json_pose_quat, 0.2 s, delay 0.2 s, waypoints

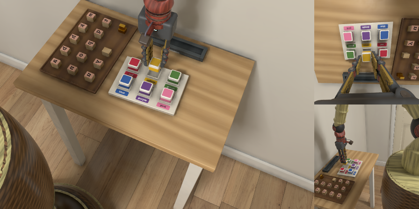R 553 -257 84, 0 0 -100, -1 100 0, 32. Base. Camera -11 -442 849, 48 14 -87, 35 -94 4
{"arm": {"position": [0.553, -0.257, 0.084], "rotation": [0.001, 0.003, -1.000, 0.002], "gripper": 0.032}, "base": [0.000, 0.000, 0.000]}

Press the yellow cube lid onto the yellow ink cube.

{"arm": {"position": [0.551, -0.256, 0.080], "rotation": [0.002, 0.008, -1.000, 0.001], "gripper": 0.020}, "base": [0.000, 0.000, 0.001]}
